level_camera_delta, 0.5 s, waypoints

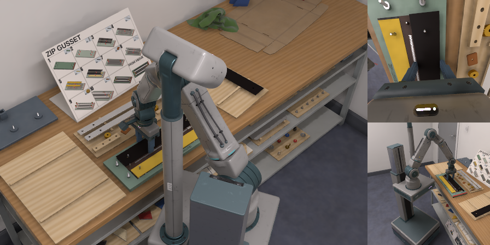R -137 1344 1182, -4 100 -3, -67 0 74, 58. Base. Camera 1379, 0 72 69, 100 0 0

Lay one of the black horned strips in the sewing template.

R500501499500500500515 B500500500
